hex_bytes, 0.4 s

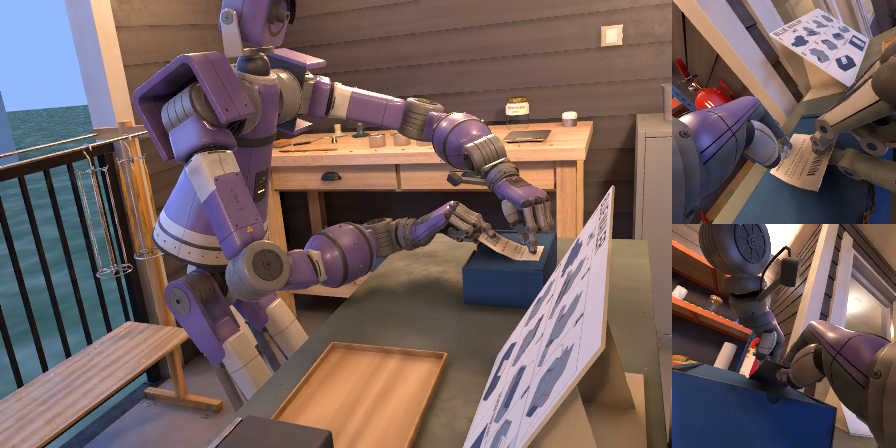R 244 370 1062, 82 42 -39, 26 -88 -40, 0, tips 15 44 123, 17 53 124, 6 45 63, -10 43 56. L 316 384 1026, 12 93 -34, -32 36 88, 0, tips 13 -45 121, 19 -51 125, 6 -44 67, -10 -41 60. Base. Camera 468, -3 28 96, 99 11 0

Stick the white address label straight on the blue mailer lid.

800800800800800800FFF7AC7718417E188E84C800800800800800800800800800800800800FFF7E09278727D86FA8818017FE87380081A85C800800800
